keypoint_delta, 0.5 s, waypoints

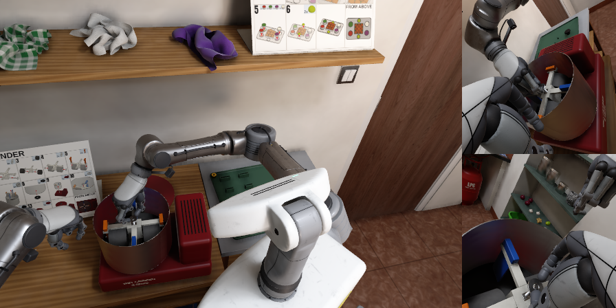R -246 868 627, 1 100 -8, -62 -6 -78, 4, tips 18 38 122, 18 71 124, 7 47 73, -11 45 64. L -367 787 484, -7 100 6, -62 0 -78, 10, tips 15 -32 134, 16 -70 136, 7 -46 80, -11 -43 71. Base. Camera 1915, 5 67 74, 100 -7 0

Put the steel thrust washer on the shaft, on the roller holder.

R500503500497500497503500504t501504499i501496498m500500500r500500500 L500500500497500496503500503t500500500i500500500m500500500r500500500 B500500500
